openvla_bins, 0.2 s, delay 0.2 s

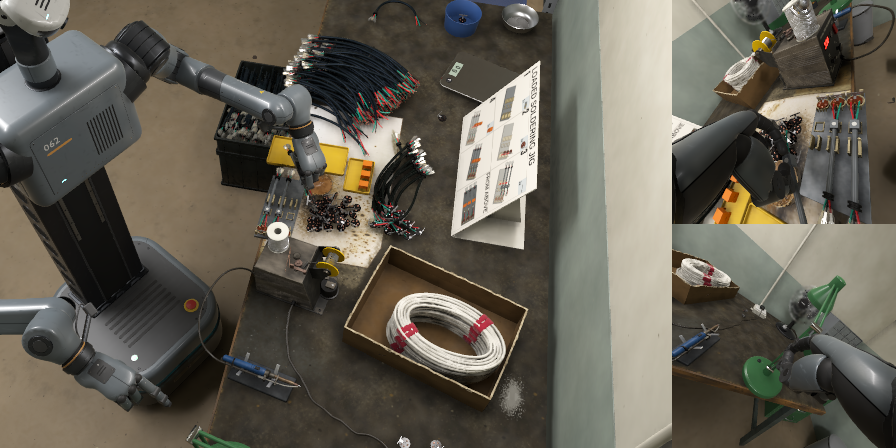R -389 338 1388, 19 63 75, 86 26 -44, 0, tips 35 77 94, 30 110 120, 6 40 64, -13 37 60. L -81 -117 1861, -8 51 86, -52 -76 40, 4, tips 17 -31 108, 25 -57 109, 6 -45 64, -13 -42 57. Base. Camera 2322, 4 -54 -84

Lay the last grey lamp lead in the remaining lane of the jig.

128 128 128 128 128 128 0 128 128 128 128 128 128 128 128 128 128 128 128 121 142 119 126 146 151 0 128 128 128 128 128 128 128 128 128 128 128 128 128 128 128
